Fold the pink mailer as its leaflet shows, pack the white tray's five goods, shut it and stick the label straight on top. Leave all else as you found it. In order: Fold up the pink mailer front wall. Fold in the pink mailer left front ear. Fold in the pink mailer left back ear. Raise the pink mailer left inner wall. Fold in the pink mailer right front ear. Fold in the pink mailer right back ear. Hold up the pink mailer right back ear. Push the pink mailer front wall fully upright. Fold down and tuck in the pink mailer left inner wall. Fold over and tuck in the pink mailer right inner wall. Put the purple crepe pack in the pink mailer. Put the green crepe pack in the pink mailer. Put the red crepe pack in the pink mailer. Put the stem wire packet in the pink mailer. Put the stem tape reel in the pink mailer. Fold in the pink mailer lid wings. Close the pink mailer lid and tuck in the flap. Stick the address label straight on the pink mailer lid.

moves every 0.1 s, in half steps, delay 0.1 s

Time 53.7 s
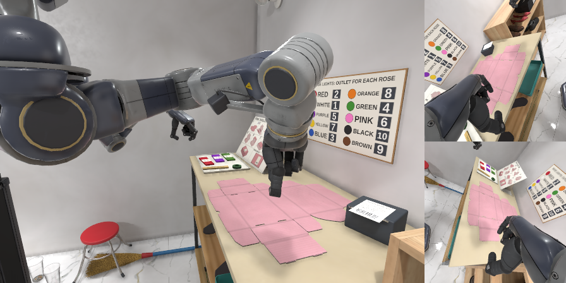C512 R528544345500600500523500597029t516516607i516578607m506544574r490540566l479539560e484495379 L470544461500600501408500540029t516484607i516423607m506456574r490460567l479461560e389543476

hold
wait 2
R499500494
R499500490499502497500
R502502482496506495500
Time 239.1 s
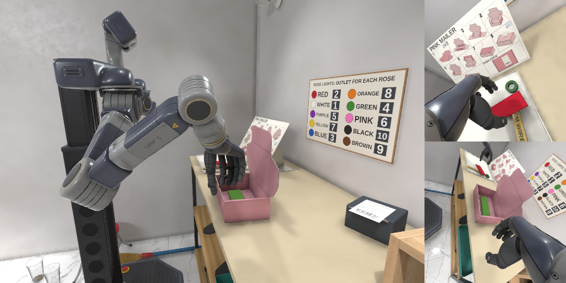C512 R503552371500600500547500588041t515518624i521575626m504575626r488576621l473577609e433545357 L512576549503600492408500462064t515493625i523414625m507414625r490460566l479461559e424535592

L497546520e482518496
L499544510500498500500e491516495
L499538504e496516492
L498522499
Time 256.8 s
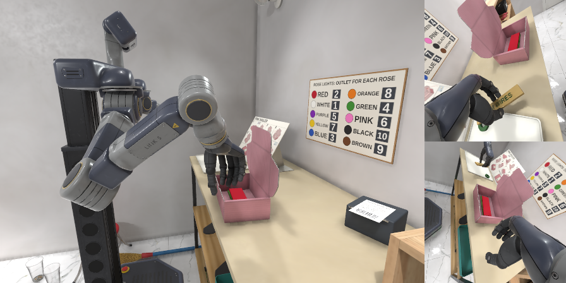C512 R503552371500600500547500588041t515518624i521575626m504575626r488576621l473577609e433545357 L506572521500600500429500570022t515475624i524438625m507439626r490459559l479459553e431528592

L508494463498462499500e534492486
L508496463500462500500e539494484
L508496463500464500500e543500479
L509496461500464500500e547508472
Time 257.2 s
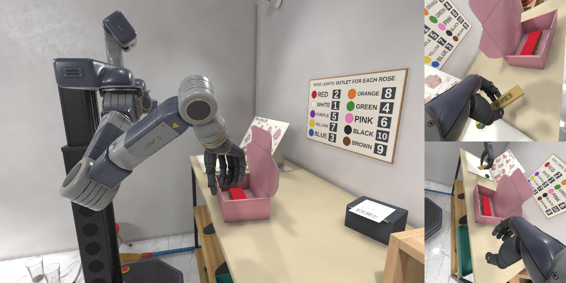C512 R503553371500600500547500588041t515518624i521575626m504575626r488576621l473577609e433545357 L509571512500600500412500548022t515475624i524438626m506439626r490459559l479459553e438527589

L509496461500464500500e552506465
L510496459500464500500e556504458
L510494457501462498500e561504451
L510494451501462498500e564504441
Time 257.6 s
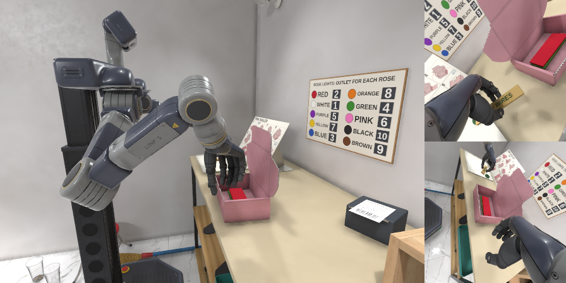C512 R503553371500600500547500588041t515518624i521575626m504575626r488576621l473577609e433545357 L511571503500600500403500522022t515475624i524438626m506439626r490459559l479459553e449528582

L510496444500464500500e565502433
L512496434500468500500e567500421
L513496424500472500500e565500408
L515496412500480500500e560492404
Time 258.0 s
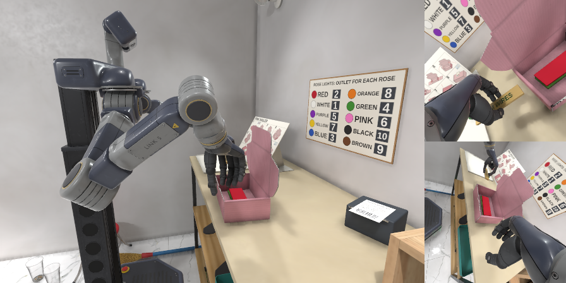C512 R503553371500600500547500588041t515518624i521575626m504575626r488576621l473577609e433545357 L514570490500600500400500497022t515475624i524438626m506439626r490459559l479459553e463529567

L513498403501488498500e551490399
L513498399501494498500e541492398
L513500399e532492399
L513500399498500499500e522492402
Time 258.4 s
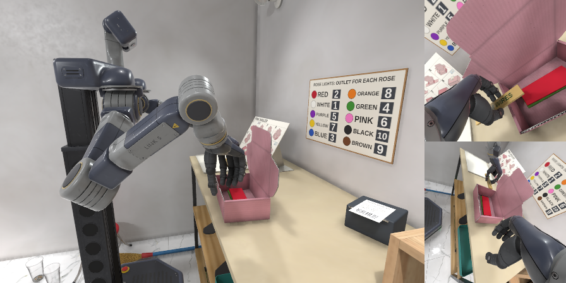C512 R503553371500600500547500588041t515518624i521575626m504575626r488576621l473577609e433545357 L518570471500600501401500488022t515475624i524438626m506439626r490459559l479459553e475527545

L514504401t499492499i499504499e514492401
L517518411e505496409
L519534424e498506419
L518548445e493512439
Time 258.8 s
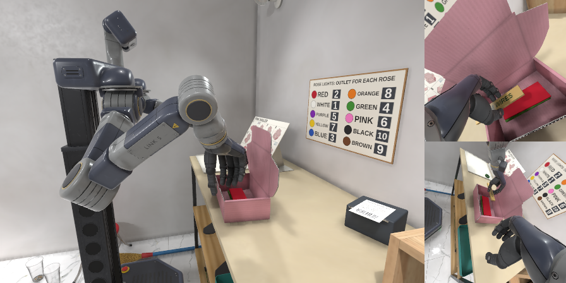C512 R503553371500600500547500588041t515518624i521575626m504575626r488576621l473577609e433545357 L522573448500600500401500488022t514476625i524438626m506439626r490459559l479459553e478525524

L514556465e491518459
L507558485e491524478
L501558498e491526490
L497548503e491524495
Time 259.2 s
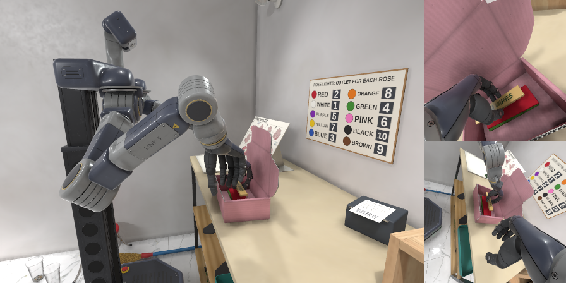C512 R503553371500600500547500588041t515518624i521575626m504575626r488576621l473577609e433545357 L525585441500600500401500488022t514476625i524439626m506439626r490459559l479459553e477529514

L497536503e493516496
L497518501
hold
hold
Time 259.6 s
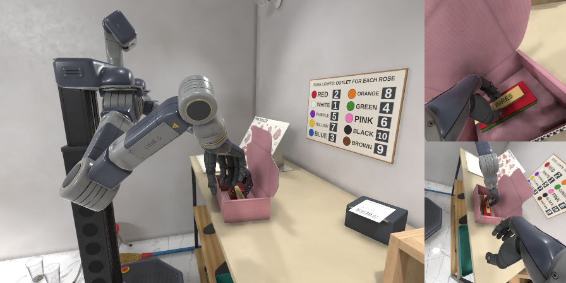C512 R503553371500600500547500588041t515518624i521575626m504575626r488576621l473577609e433545357 L525592441500600500401500488022t514476625i524439626m506439626r490459559l479459553e475532513

Lt501494499i500502499m500504499
Lt500498500i500501500m500501500
Lt500501500i500499500m500499500
Lt500502500i500498500m500498500
Lt500503500i500496500m500497500
Lt500504500i500495500m500496500
Lt501511499i500485499m500487499r500500502l500501502
Lt501521499i500476499m500480500r500500503l500501504
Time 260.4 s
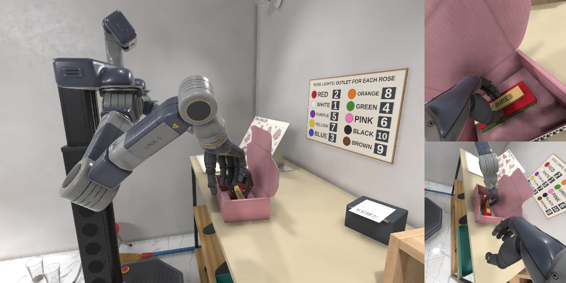C512 R503553371500600500547500588041t515518624i521575626m504575626r488576621l473577609e433545357 L525592441500600500401500488028t514479625i524435626m506435626r490459559l479459553e475532514

Lt501522498i499477498m500481500r500500504
Lt501508500i500490500m500489500l500501504
Lt500497500i500499500r500500502l500500502
Li500503501r500500502l500500502
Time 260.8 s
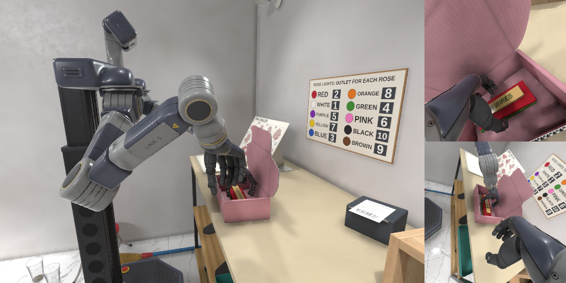C512 R503553371500600500547500588041t515518624i521575626m504575626r488576621l473577609e433545357 L525592441500600500401500488073t515500624i523410625m506414626r490459563l478461558e475533513

Lt500496500
hold
Lr500501501
hold
L497494501
L497476501
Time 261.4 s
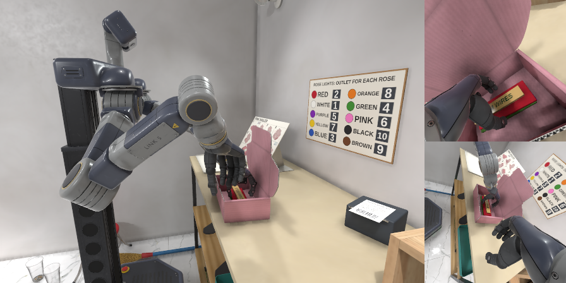C512 R503553371500600500547500588041t515518624i521575626m504575626r488576621l473577609e433545357 L525592441500600500401500488065t515494624i524413626m506413626r490460566l478461560e475533514

L497454503
L495432509
L489416521e515464524
L476420553e514468558
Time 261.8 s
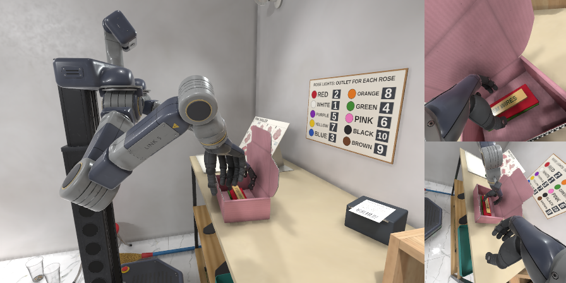C512 R503553371500600500547500588041t515518624i521575626m504575626r488576621l473577609e433545357 L525583441500600500401500488065t515494624i524413626m506413626r490460566l478461560e477529515

L467436586e507484585
L468460609e497500604
L474482620e485506613
L480498624e472514615
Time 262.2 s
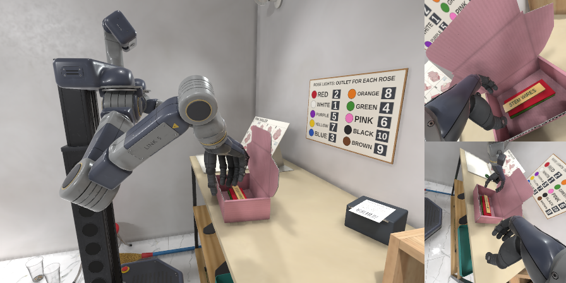C512 R503553371500600500547500588041t515518624i521575626m504575626r488576621l473577609e433545357 L519569457501600499401501488065t515494624i524413626m506413626r490460566l478461560e478525532

L481502625e461512616
L488502625e452508612
L497502623502502501500e441510607
L507504623502506501500e433506600
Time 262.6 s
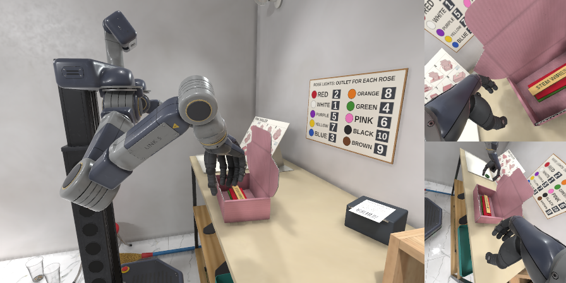C512 R503553371500600500547500588041t515518624i521575626m504575626r488576621l473577609e433545357 L516569484501600499401501488065t515494624i524413626m506413626r490460566l478461560e470528558

L521504621500508500500e430498588
L534504619500508500500
L539506616500510500500
L542506615500510500500
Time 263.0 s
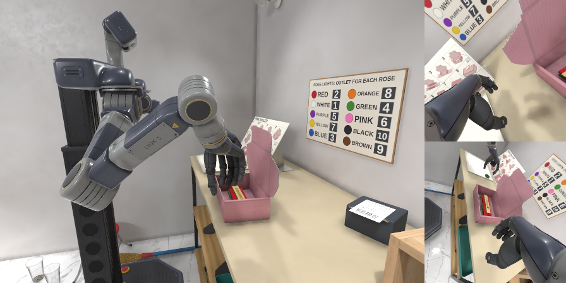C512 R503552371500600500547500588041t515518624i521575626m504575626r488576621l473577609e433545357 L519570507501600500400501493065t515494624i524413626m506413626r490460566l478461560e454528577

L542506615500510500500e449492540
L540514613500510500500e456494532
L536526601500510500500e466504520
L524550567e477522505
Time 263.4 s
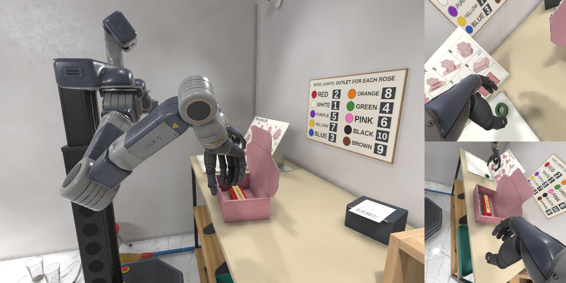C512 R503553371500600500547500588041t515518624i521575626m504575626r488576621l473577609e433545357 L529572535500600500400500502065t515494624i524413626m506413626r490460566l478461560e442528586

L510570533501502498500e485534495
L501566509501502498500e490532492
L498548499
L498524499
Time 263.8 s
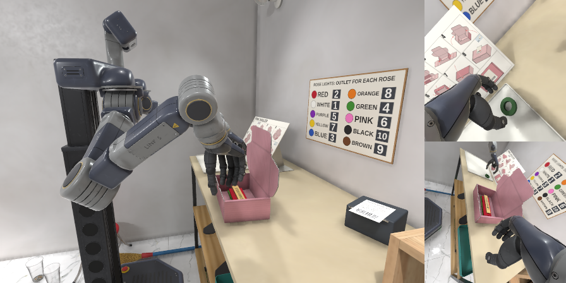C512 R503553371500600500547500588041t515518624i521575626m504575626r488576621l473577609e433545357 L533585544500600500400500505065t515494624i524413626m506413626r490460566l478461560e439533586

hold
hold
L497512501
L499528502
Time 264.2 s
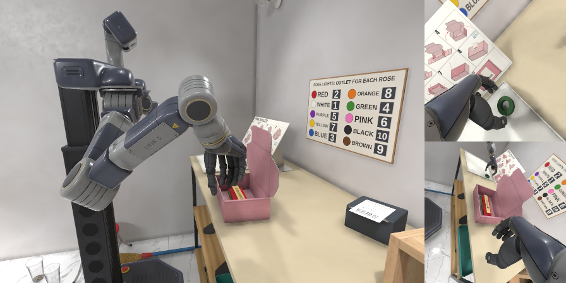C512 R503553371500600500547500588041t515518624i521575626m504575626r488576621l473577609e433545357 L533588544500600500400500505065t515494624i524413626m506413626r490460566l478461560e438535586

L500536500
L498536499
L497532501
L497526501
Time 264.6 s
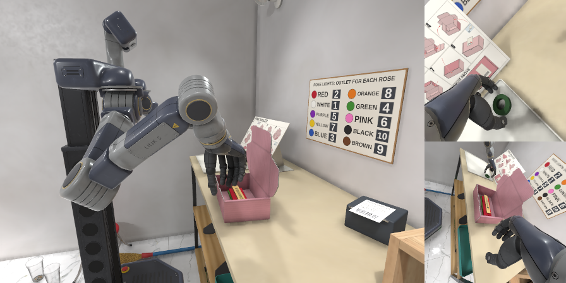C512 R503553371500600500547500588041t515518624i521575626m504575626r488576621l473577609e433545357 L533594544500600500400500505065t515494624i524413626m506413626r490460566l478461560e438539584

L498512499
hold
hold
Lt500494500i500504500m501505500
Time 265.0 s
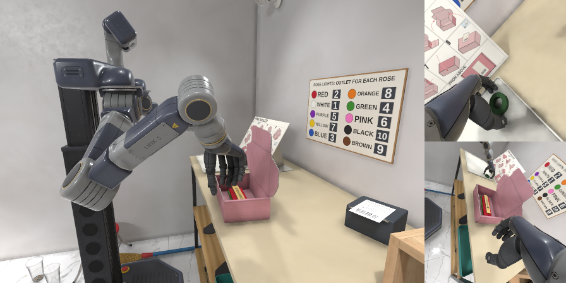C512 R503552371500600500547500588041t515518624i521575626m504575626r488576621l473577609e433545357 L533598544500600500400500505065t515494624i524413626m506413625r490460566l478461560e438541583

hold
L497502501t500495500i500504500
Lt500496500i500504500m500505500
Lt500496500i500505500
